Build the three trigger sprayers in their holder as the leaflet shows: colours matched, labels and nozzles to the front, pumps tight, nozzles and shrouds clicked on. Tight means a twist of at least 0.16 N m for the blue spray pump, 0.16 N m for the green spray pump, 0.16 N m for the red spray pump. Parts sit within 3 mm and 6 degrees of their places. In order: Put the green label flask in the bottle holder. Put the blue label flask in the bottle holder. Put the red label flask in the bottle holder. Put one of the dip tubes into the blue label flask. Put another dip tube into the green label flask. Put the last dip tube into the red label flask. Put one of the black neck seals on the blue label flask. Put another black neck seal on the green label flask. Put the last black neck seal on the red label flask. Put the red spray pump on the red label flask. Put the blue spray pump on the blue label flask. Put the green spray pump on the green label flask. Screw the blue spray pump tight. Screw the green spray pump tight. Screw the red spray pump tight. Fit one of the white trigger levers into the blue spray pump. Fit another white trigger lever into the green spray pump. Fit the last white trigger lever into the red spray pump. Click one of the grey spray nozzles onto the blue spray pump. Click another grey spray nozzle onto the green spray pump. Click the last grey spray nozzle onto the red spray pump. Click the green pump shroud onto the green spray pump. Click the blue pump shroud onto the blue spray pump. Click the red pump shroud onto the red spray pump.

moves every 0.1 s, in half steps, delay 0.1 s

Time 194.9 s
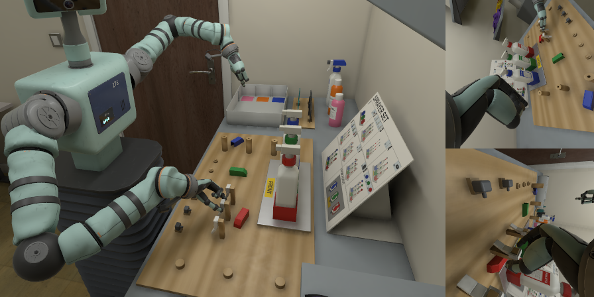C532 R494644410568571482525500597021t513516605i513563605m505537563e407615345 L517595520532594512464500593000t518463567i514460605m505463562e444550587

Rt500506500i500496500
Rt500505500i500496500
Rt500504500i500496500
Rt500504500i500496500
Rt500504500i500496500
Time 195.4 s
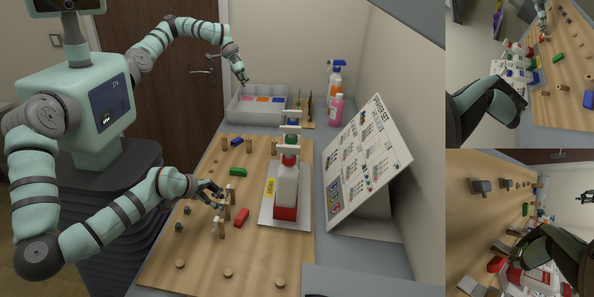C532 R494644410568571482525500597010t513525605i513556605m505536562e407615345 L517595520532594512464500593000t518463567i514460605m505463562e444550587

Rt500501500i500499500
Rt500504499i500496499m500500499
Rt501508498i501492498m500500497
R496496501
R493496501t500509498i501491498m500500497
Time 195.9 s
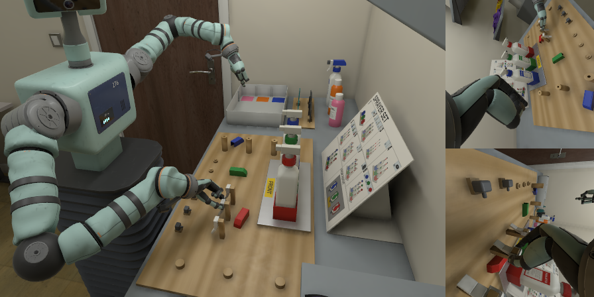C532 R494644410568571482525500597007t513526605i513555605m505537560e407615345 L517595520532594512464500593000t518463567i514460605m505463562e444550587

R486498502m500500497
R477498505i501492498
R476490512m500500497
R477482522
R486468541
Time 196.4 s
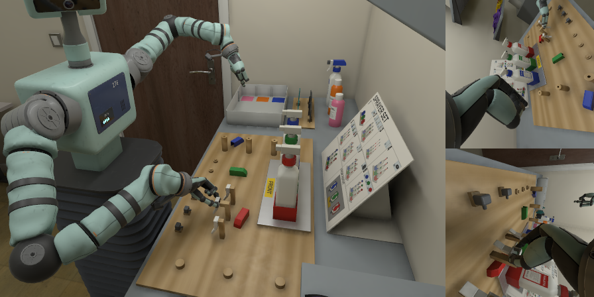C532 R489643412568571482525500597007t513526605i513554605m506537556e405616345 L517594520532594512464500593000t518463567i514460605m505463562e444550587

R503452558m500500498e549518531
R521442568500498500500e575514544
R538436575
R553436576m500501498
R563440572
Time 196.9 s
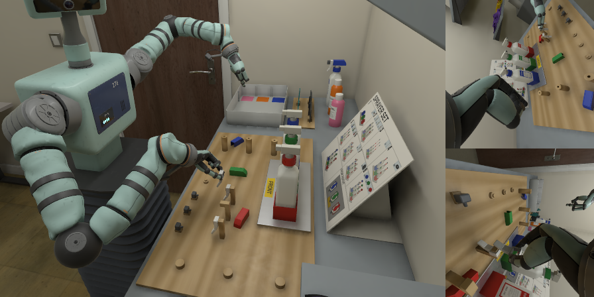C532 R497627432568571483524500597007t512526605i513554605m506537554e427618358 L518595520532594512464500593000t518463567i514460605m505463562e445550587

R568444568
R573446566
R578448564
R579448563
R579450560
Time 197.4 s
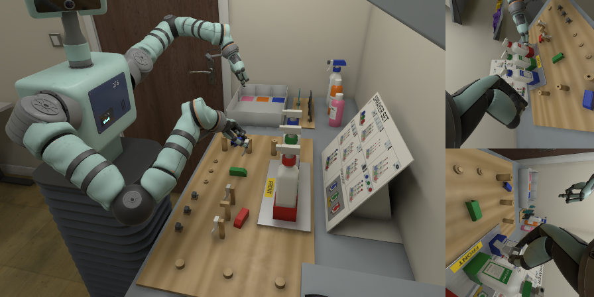C532 R516615448568571482524501597007t512526605i513554605m506538553e446609373 L518595520532594512464500593000t518463567i514460605m505463562e444550587

R580450561
R575452558
R565454554501498499500
R551462542e529440547
R532472528e518454530
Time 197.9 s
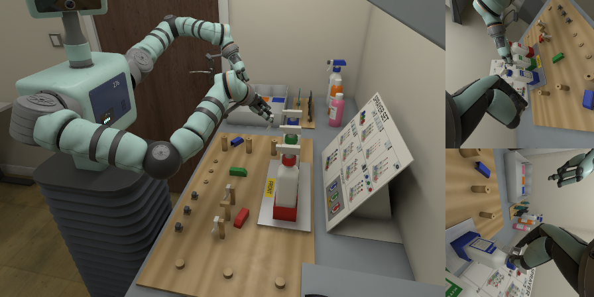C532 R538602466568572483523501597007t512526605i513554605m506538553e462590395 L518595520532594512464500593000t518463567i514460605m505463562e444550587

R517482512502500496500
R507490502
hold
R497496497
hold
